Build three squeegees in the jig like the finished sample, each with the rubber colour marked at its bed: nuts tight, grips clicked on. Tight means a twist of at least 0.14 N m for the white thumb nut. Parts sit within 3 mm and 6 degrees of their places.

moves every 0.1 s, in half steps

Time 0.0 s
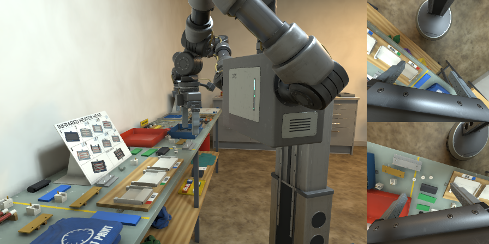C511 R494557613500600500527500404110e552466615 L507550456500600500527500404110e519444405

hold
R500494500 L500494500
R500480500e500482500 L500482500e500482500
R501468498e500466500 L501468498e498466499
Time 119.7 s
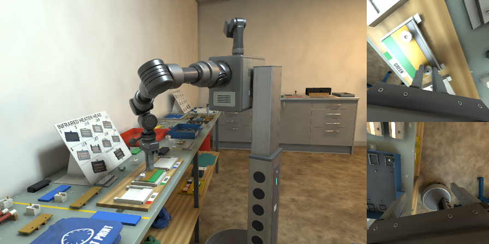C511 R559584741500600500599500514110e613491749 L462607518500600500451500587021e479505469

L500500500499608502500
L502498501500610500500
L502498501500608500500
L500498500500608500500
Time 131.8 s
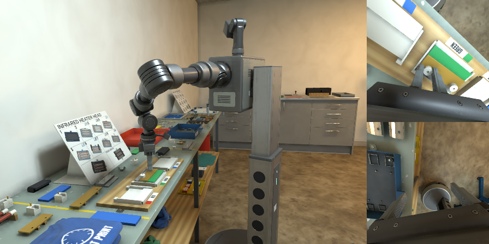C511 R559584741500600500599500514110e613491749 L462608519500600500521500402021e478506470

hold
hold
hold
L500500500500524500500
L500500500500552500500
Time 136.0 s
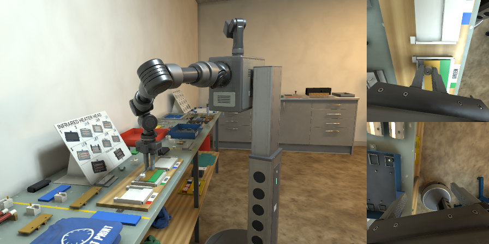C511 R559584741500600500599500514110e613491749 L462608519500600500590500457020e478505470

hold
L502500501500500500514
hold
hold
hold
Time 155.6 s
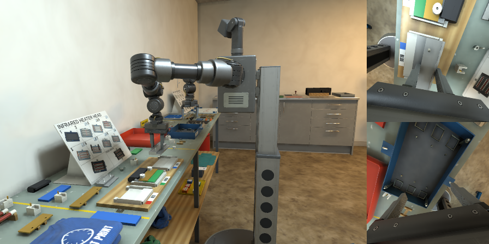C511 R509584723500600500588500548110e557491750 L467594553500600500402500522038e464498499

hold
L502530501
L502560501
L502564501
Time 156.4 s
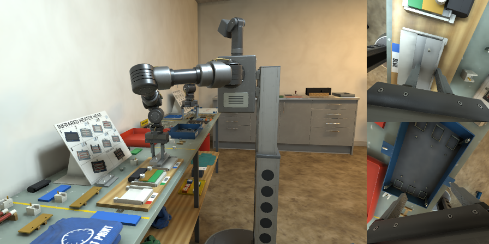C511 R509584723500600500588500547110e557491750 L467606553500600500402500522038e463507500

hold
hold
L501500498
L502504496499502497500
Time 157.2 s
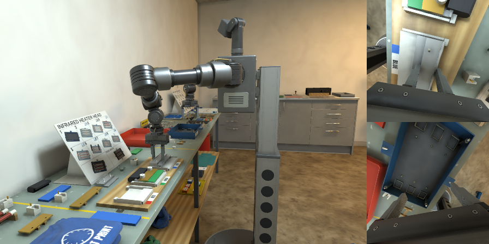C511 R509584723500600500588500548110e557491750 L467608553501600500403501523038e463508500

L500508500
L500508500
L500508500
L500508500
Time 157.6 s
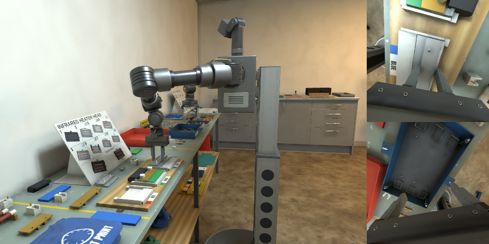C511 R509584723500600500588500548110e557491750 L467610553501600500403501522038e463510501

L502508501
L502508501
L500506500
hold
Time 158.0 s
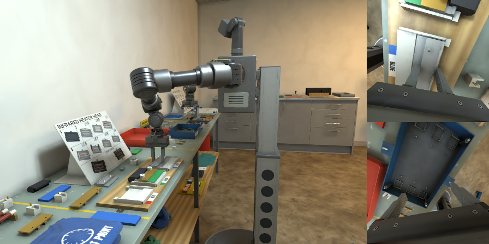C511 R509584723500600500588500548110e557491750 L467611553501600500403501522038e463511501

hold
hold
L500500500
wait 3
L500500500500500500514
L500500500500500500510
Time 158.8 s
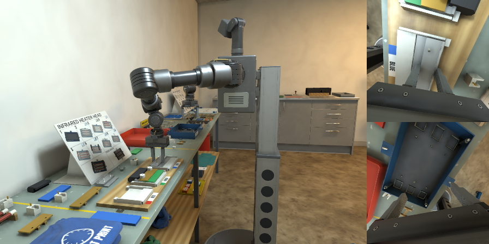C511 R509584723500600500588500547110e557491750 L467611553501600500403501522043e463511501

hold
hold
hold
hold
L500492500
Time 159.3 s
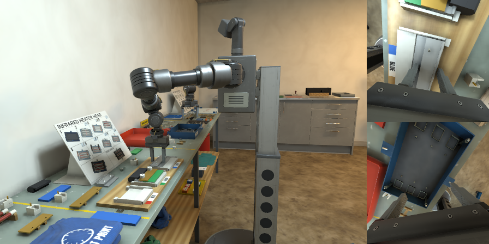C511 R509584723500600500588500547110e557491750 L467611553501600500403501522048e463511501

L501466498500502500500
L500438491500508500500
L496420467500520500500
L489426435500530500515
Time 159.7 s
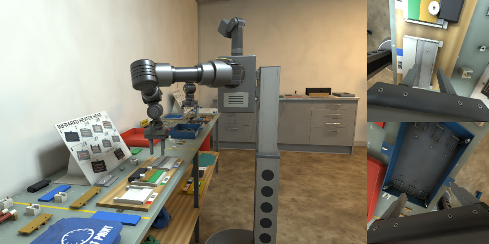C511 R509585723500600500588500547110e557491750 L466598548500600500405500532048e464503497

L483454401500538500500
L479486381500540500500e560482400
L477500372500542500500
L476500374500544500500
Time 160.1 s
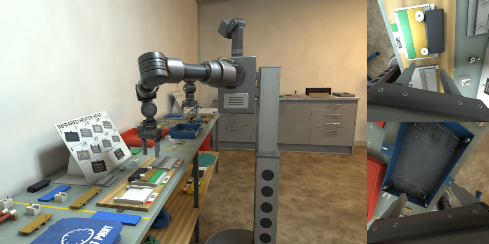C511 R509584723500600500588500547110e558492750 L461595524500600500418500557063e476498476

L477498376500544500500
L477500374498544499500e569502429
L477500372497546501500e567500439
L477500372499546502500
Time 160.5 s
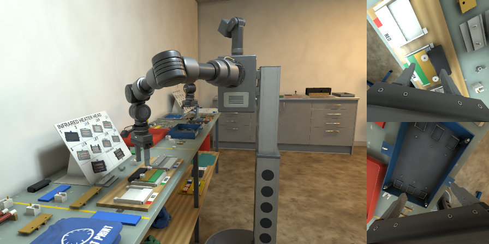C511 R509584723500600500588500547110e557491750 L457595499500600500440500580063e491499460

L478502373500544500500
L477500372500544500500
L475500375499544502500
L477500376499544502500
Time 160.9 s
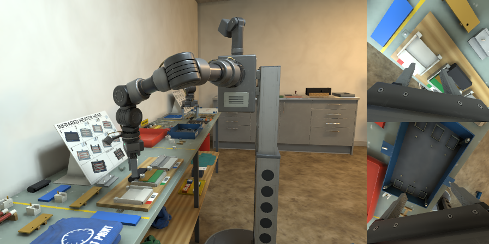C511 R509584723500600500588500547110e557491750 L452595472500600501468500595063e502501452

L475500375499544502500
L475500375497544501500
L475500375497546501500
L476506382497544501500
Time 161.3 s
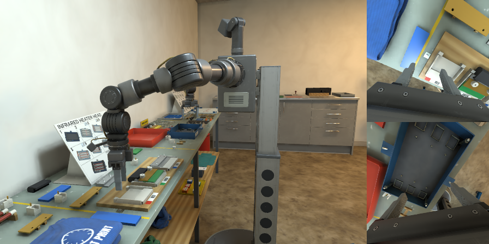C511 R509584723500600500588500547110e557491750 L447595447500600501499499600063e504502451

L480528407499540502500e469520519
L487550439498534499500e465536523
L492552470498524499500e474538518
L494540493499514502500e488526507
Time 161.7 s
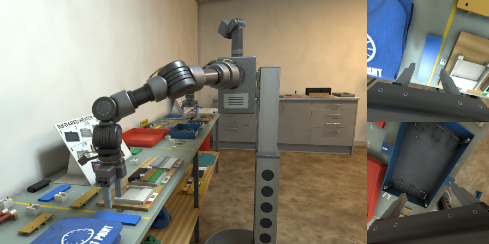C511 R509584723500600500588500547110e558492750 L445604435500600501519499598063e497508455

L497522501499506502500e496510505
hold
hold
hold
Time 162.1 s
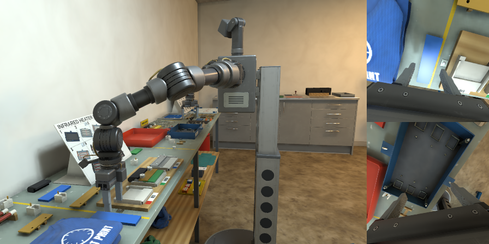C511 R509584723500600500588500548110e557491750 L445606435500600500521500598063e497509455

L500504500
L502528501
L503554504
L501560503
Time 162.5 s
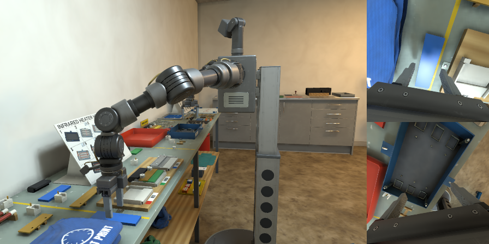C511 R509584723500600500588500547110e557491750 L445613436500600500521500598063e496512456

L499546502
L500526500
L500510500
hold
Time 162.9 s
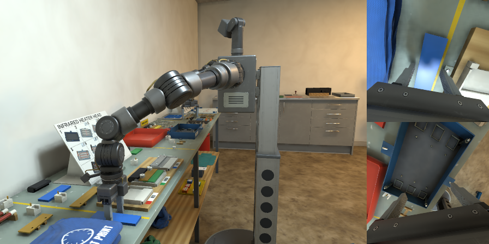C511 R509584723500600500588500547110e557491750 L445618436500600500521500598063e494516458

hold
hold
L500502500498502499475
hold
hold
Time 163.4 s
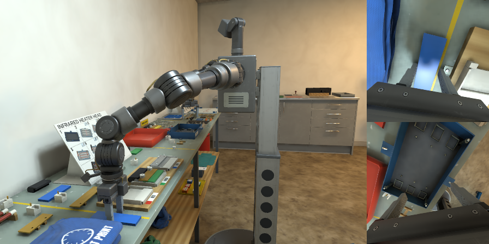C511 R509585723500600500588500547110e557491750 L445618436500600500522500598047e494516458

hold
hold
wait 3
L501466498500496500500
L500428500500494500500
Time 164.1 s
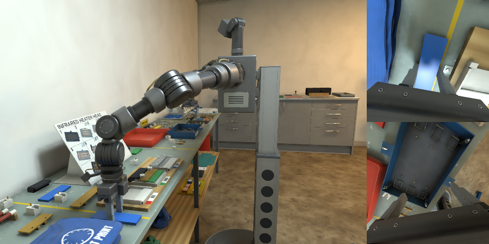C511 R509585723500600500588500547110e557491750 L445615436500600499521501598046e495514457

L505396513502488501500
L511390532500482500500
L524420571500470500500
L533464608501462498500
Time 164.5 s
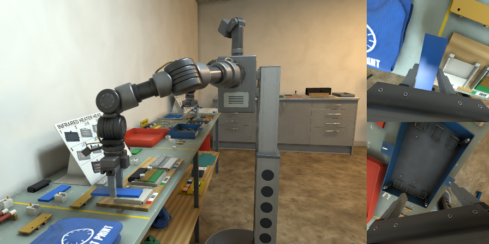C511 R509584723500600500588500548110e557491750 L447596443499600499508501600046e504505451

L538490626501456498500
L538498631501454498500e513494491
L541500632503452499500
L541498634503454499500
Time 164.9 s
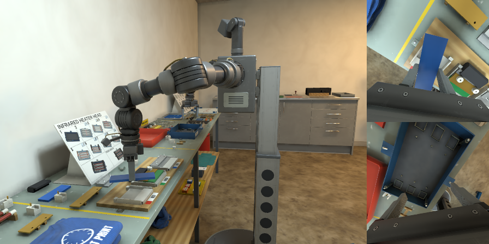C511 R509584723500600500588500547110e557491750 L455595469500600499476501597046e508504448

L542498635503454499500
L542500635501452498500
L540502632501452498500e445496536
L540502632503454499500e435494544
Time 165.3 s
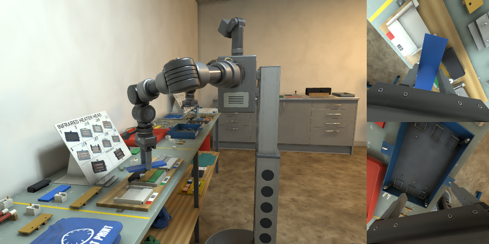C511 R509584723500600500588500547110e557491750 L463595495500600499446501584046e500504453

L541500634503454499500e424496557
Re500500500 L543500633501454498500e411490575
L542500635501454498500e402482595
L541500632500454500500e402486609
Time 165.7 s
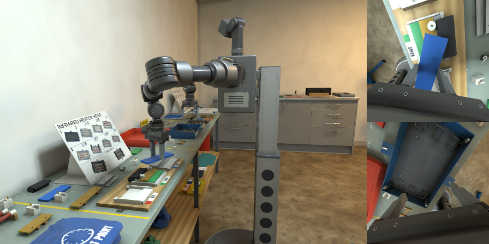C511 R509584723500600500588500547110e557491750 L471595522500600500421500562046e482502468

L541500632500454500500e406498624
L540506625501454498500e418506632
L532532597501458498500
L521556568501464498500
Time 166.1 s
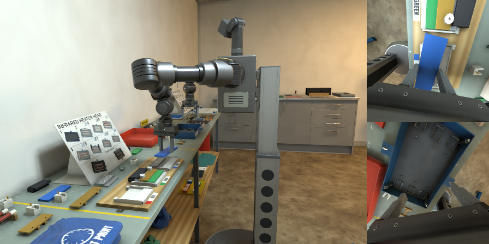C511 R509585723500600500588500547110e557491750 L479597547500600499406500534046e465504494

L513560533502474501500
L505546509502486501500
L501526498502494501500
hold
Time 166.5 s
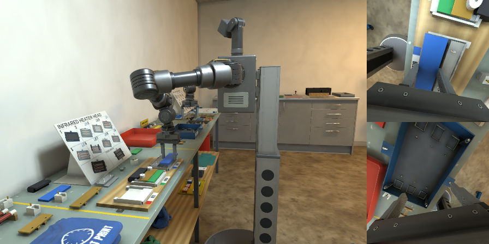C511 R509584723500600500588500548110e557491750 L481607551500600500402500522046e463512499

hold
hold
L500500500
L500502500
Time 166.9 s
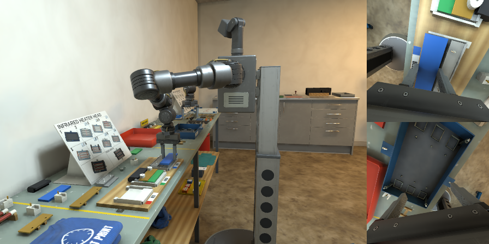C511 R509585723500600500588500547110e557491750 L481607551500600500402500522046e463512499

L501510498
L503516499500502500500
L502518501
L500516500500500500514
